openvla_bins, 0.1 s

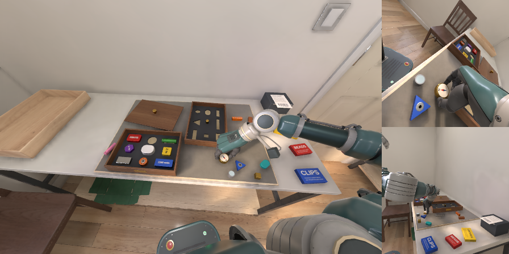R 139 126 535, 0 65 76, -99 8 -7, 22, tips 15 21 124, 15 72 125, 6 44 68, -9 40 60, -21 40 54. Base. Head -14 49. Camera 515, 0 -66 -75

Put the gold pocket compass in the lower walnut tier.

128 126 126 128 128 128 20 128 128 128 128 128 128 128 128 127 128 129 127 128 129 127 128 128 128 128 128
